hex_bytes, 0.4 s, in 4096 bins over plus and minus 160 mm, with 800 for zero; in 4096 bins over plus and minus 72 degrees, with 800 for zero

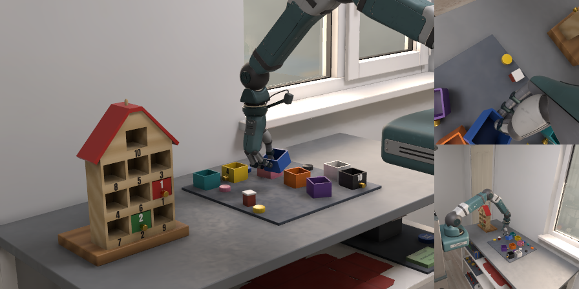R 121 540 1817, 41 80 44, -54 60 -59, 2, tips 15 37 124, 21 53 125, 4 54 125. Base. Camera 638, -1 26 97, 100 3 0

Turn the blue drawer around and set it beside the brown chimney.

7FC808824800A75B33FFF800800800800800800800800800800800800
